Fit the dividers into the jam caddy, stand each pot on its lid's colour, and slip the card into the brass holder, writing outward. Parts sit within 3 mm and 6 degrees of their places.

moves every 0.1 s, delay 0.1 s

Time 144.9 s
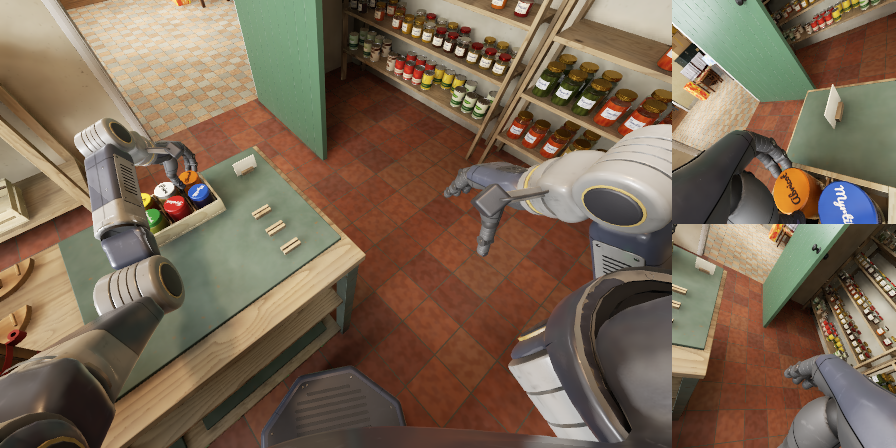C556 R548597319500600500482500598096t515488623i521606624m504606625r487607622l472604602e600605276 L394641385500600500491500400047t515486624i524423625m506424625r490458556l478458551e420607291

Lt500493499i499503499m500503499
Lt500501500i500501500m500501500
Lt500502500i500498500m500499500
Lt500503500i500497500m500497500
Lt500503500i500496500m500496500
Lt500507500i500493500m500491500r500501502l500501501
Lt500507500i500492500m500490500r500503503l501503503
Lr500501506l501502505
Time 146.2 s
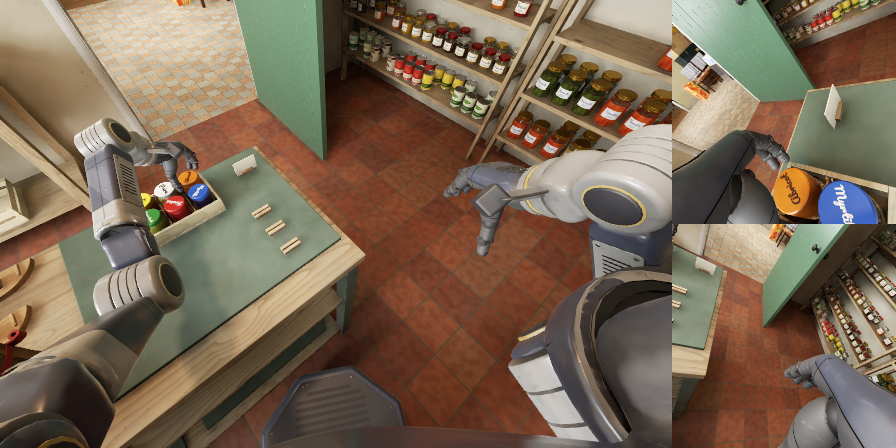C556 R548597319500600500482500598096t515488623i521606624m504606625r487607622l472604602e600605276 L394641385500600500491500400067t515495624i524412625m506412625r490460563l479461557e420607291

L500493499r500500502l500500502
L500488499
L500483499r500499501
L500480499
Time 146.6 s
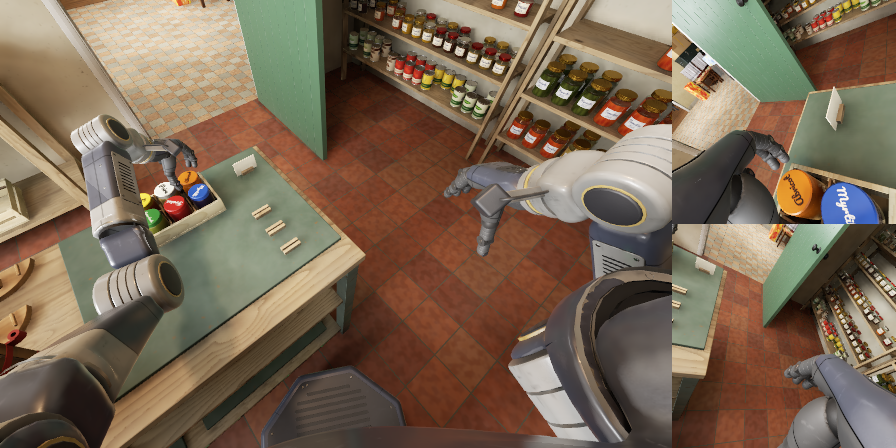C556 R548597319500600500482500598096t515488623i521606624m504606625r487607622l472604602e600605276 L394638385500600500491500400067t515495624i524412625m506412625r490460565l478461559e420606292

L500481499
L497476497r500500501
L492465495
L482459491
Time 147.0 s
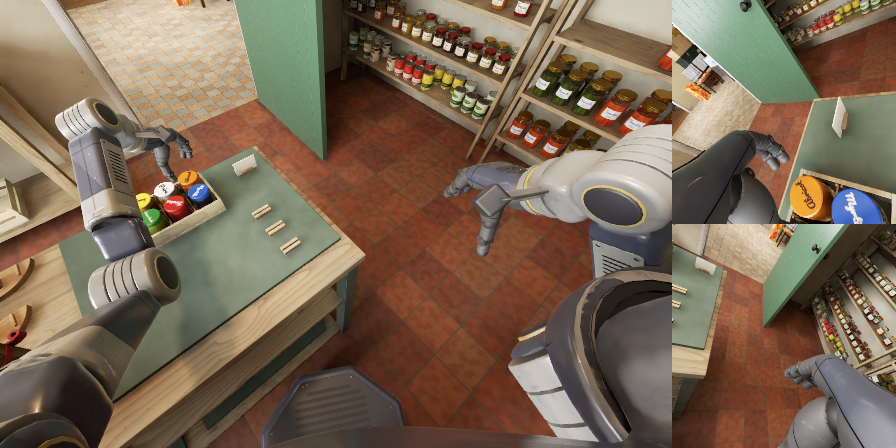C556 R548597319500600500482500598096t515488623i521606624m504606625r487607622l472604602e600605276 L394627385500600500491500400067t515495624i524412625m506412625r490460566l478461559e418602294

L472461486
L465465483
L464468482
L470474484
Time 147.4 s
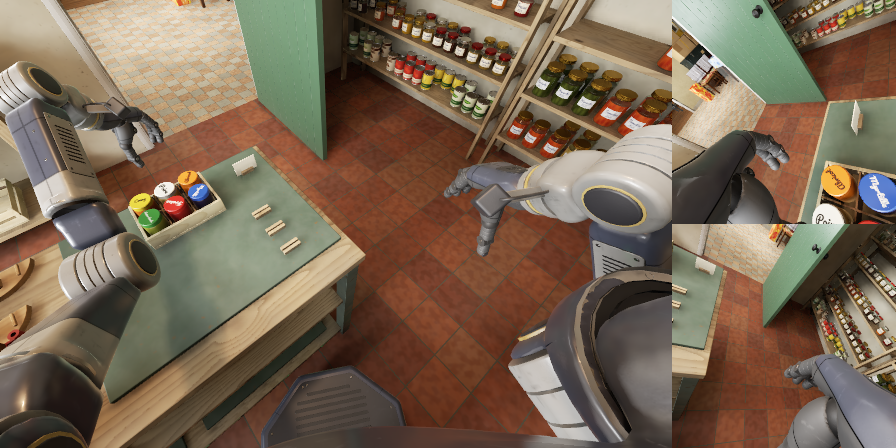C556 R548597319500600500482500598096t515488623i521606624m504606625r487607622l472604602e599605276 L383612380500600500491500400067t515495624i524412625m506412625r490460566l478461559e412596296

L479483489
L489491494
L496496497
hold
